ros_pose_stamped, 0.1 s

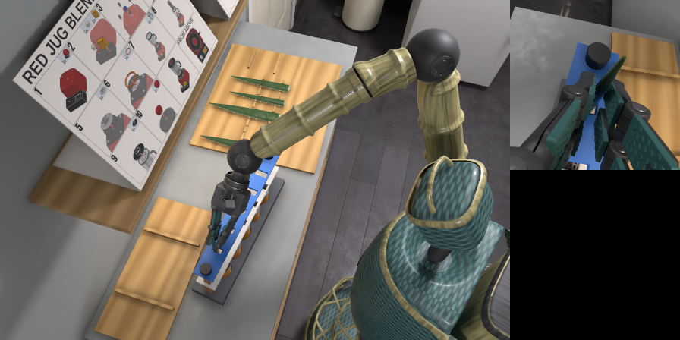R 518 275 1079, -11 68 -73, 98 18 1, 12. Base. Camera 145 605 2223, 31 -41 -86, -80 -60 0
pose: {position: {x: 0.5177, y: 0.2749, z: 1.0788}, orientation: {x: -0.595, y: -0.714, z: -0.240, w: 0.279}}
gripper: {position: 0.0118}
base: {forward: 0.0000, left: 0.0000, turn_left: 0.000}

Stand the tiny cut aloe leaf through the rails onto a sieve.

pose: {position: {x: 0.5172, y: 0.2755, z: 1.0767}, orientation: {x: -0.615, y: -0.733, z: -0.193, w: 0.217}}
gripper: {position: 0.0108}
